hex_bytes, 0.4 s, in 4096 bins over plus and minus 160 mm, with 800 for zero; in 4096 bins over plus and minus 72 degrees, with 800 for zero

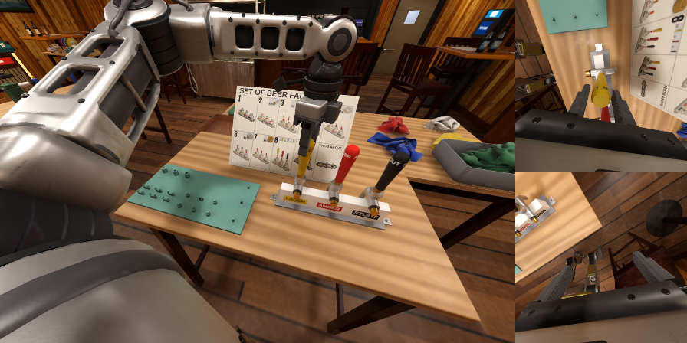R 423 145 35, 0 100 0, 82 0 -57, 110. L 123 237 355, 0 100 0, 59 0 81, 40. Base. Head 34 42. Camera 456, 0 67 74, 100 0 0

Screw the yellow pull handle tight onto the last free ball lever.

8008008008008008000008008008008018007F7FFF800800800800800
